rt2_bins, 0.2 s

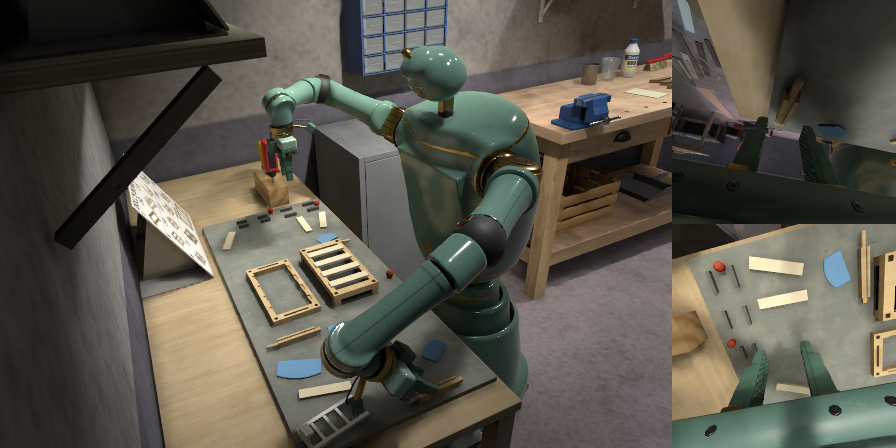R 458 -311 198, 0 0 -100, 0 100 0, 36. L 476 449 60, -72 0 -70, 0 -100 0, 36. Base. Camera 852 991 763, -33 -81 -48, -91 41 -7

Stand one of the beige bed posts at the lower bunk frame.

0 128 128 128 128 128 128 172 128 128 123 127 131 127 181 128 128 128
